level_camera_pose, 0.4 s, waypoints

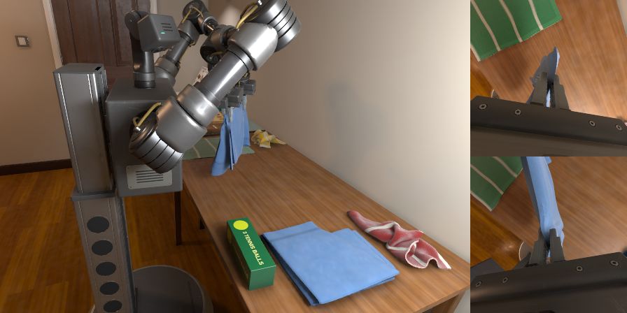R -9 289 994, 12 91 39, 96 0 -29, 6. L 48 288 1184, 9 95 29, 96 0 -29, 7. Base. Camera 1353, 2 41 91, 100 -6 0
R498572499512591539596500471006 L512572546509595529596500471007 B500500500

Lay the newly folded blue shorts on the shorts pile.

R498572498512591539596500471005 L513572546509595529596500471008 B529497388
